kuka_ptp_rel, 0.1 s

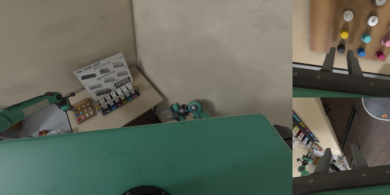R joints -21 24 -4 130 -120 87 -101, 316 -159 185, 4 67 -74, -82 -40 -41, 44. L joints 46 65 -82 72 82 -54 -53, 502 578 48, -1 -1 -100, -88 -48 1, 26. Torso joints 852. Base. Head -6 61. Camera 119 -5 825, 49 -5 -87, -11 -99 0

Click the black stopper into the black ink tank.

L: PTP_REL {A1 -0.36, A2 -0.34, A3 -0.02, A4 -0.39, A5 -0.36, A6 0.60, A7 -0.06}
